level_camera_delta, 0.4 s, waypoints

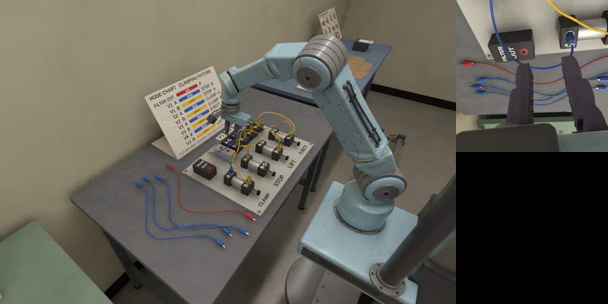R -3 551 778, -8 100 -5, 85 4 -53, 25. Base. Camera 747, -1 64 76, 100 1 0

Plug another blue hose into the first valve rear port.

R500506393478450508500 B500500500
